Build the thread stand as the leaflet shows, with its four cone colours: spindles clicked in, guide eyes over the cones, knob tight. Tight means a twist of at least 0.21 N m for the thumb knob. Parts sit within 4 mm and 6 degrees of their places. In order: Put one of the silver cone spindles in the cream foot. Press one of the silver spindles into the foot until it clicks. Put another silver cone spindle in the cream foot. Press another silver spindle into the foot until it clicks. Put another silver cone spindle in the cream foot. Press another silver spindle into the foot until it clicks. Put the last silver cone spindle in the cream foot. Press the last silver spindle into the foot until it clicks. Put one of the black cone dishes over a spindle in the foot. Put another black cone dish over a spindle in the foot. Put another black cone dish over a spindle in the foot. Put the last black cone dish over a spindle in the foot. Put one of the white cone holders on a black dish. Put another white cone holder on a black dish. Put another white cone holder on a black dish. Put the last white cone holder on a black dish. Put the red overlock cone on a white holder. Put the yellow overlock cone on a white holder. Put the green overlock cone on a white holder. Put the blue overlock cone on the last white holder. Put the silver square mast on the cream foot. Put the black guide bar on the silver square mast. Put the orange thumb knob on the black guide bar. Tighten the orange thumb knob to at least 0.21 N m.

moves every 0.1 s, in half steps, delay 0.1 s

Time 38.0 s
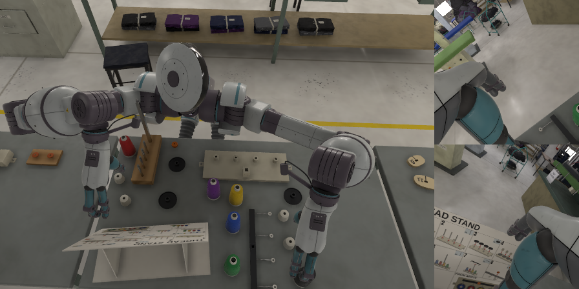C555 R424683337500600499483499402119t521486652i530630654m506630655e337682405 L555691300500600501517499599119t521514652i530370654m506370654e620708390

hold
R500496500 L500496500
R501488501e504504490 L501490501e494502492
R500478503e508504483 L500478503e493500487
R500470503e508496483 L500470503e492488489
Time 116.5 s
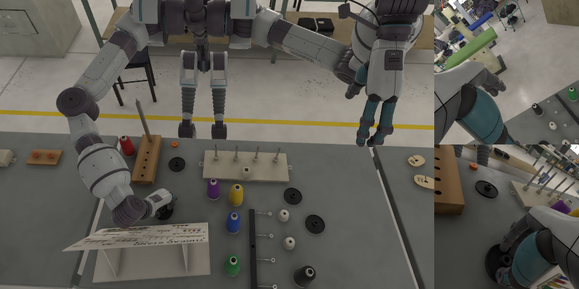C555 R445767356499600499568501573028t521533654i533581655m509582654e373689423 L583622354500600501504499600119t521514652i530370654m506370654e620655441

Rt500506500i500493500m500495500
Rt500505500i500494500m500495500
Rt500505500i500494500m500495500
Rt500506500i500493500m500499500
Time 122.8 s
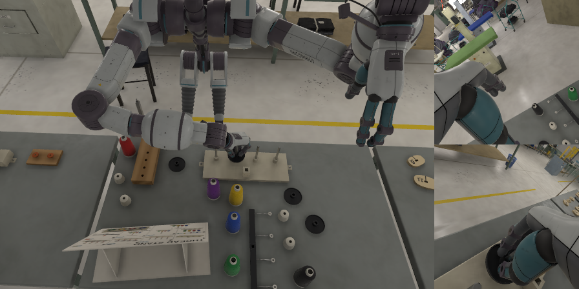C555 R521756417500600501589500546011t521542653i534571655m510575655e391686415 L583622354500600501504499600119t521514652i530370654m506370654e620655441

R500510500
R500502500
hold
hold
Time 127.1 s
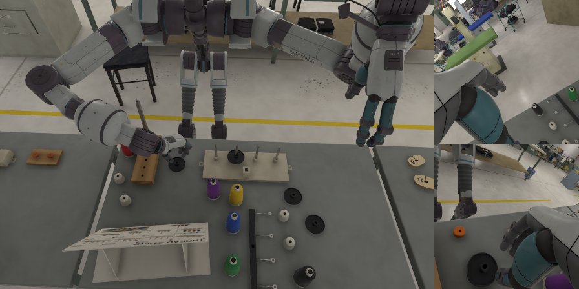C555 R457748409500600499579500561034t521531653i534585655m509585655e343680443 L583622354500600501504499600119t521514652i530370654m506370654e620655441

R490550514
R486564517502500501500
R487558515e495520511
R493552510e498516506
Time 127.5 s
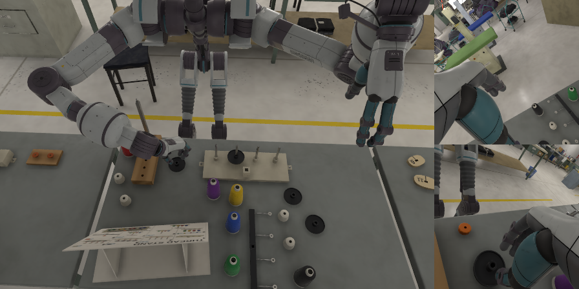C555 R455758412500600500579500561034t521531653i534585655m509585655e342685445 L583622354500600501504499600119t521514652i530370654m506370654e620655441

R497542503e501516502
R502532501e504514501
R500522500
R500512500
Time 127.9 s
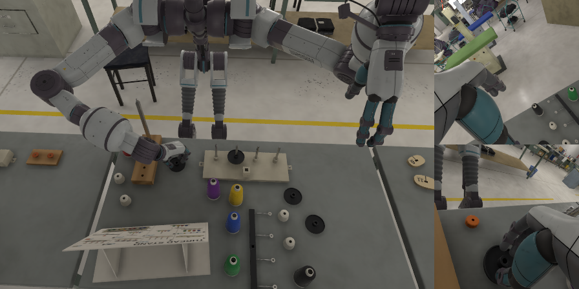C555 R454766412500600500579500561034t521531653i534585655m509585655e343688446 L583622354500600501504499600119t521514652i530370654m506370654e620655441

hold
hold
hold
Rt500504500i500496500m500496500
R499500502t500505500i500494500m500494500
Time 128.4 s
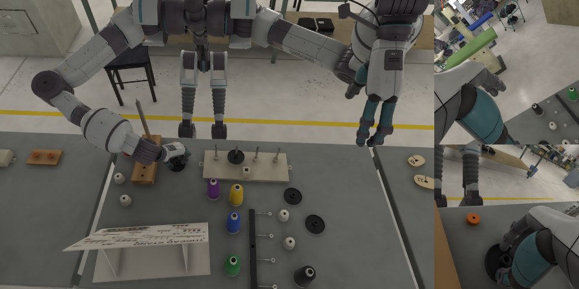C555 R454767412500600500579500561033t521531653i534585655m509585655e343688446 L583622354500600501504499600119t521514652i530370654m506370654e620655441

Rt500506500m500494500
R500500500t500505500i500494500m500494500
Rt500505500i500494500m500494500
Rt500505500i500494500m500494500
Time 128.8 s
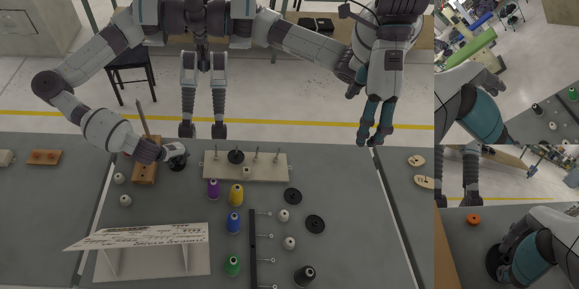C555 R454767412500600500579500561020t521537653i534577655m509577655e343688446 L583622354500600501504499600119t521514652i530370654m506370654e620655441

Rt500505500i500494500m500494500
Rt500501500i500494500m500500499
Rt500503499i499498499m500498499
Rt500507498i499498499m500496498
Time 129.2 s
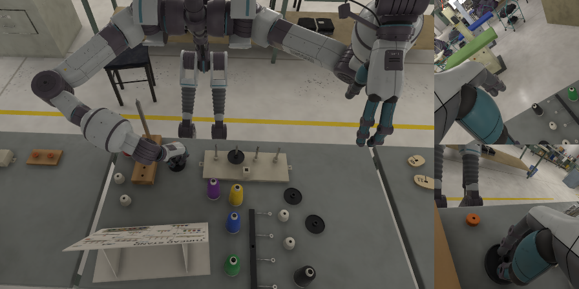C555 R454767413500600500579500561013t521539654i535572656m509574655e343688446 L583622354500600501504499600119t521514652i530370654m506370654e620655441

Rt501510497i499497498m500494498
Rt501508498i499497499m500496498
hold
hold
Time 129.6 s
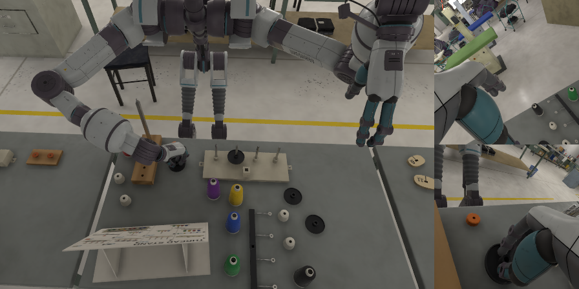C555 R454767412500600500579500561012t522541653i534572655m509573655e343688446 L583622354500600501504499600119t521514652i530370654m506370654e620655441

Rt500507498
hold
hold
Rt500508498i499496499
Rm499496499
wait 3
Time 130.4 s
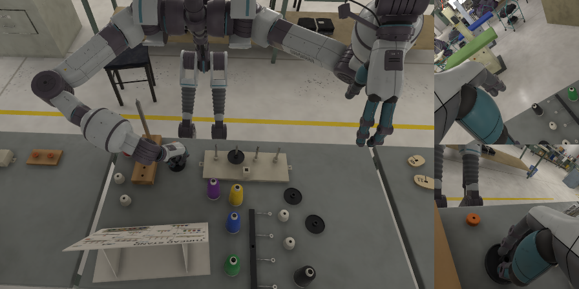C555 R454767412500600500579500561012t522541653i533572655m508573655e343688446 L583622354500600501504499600119t521514652i530370654m506370654e620655441

Ri500496498m500496498
Rt500509498
hold
Ri499496499
hold
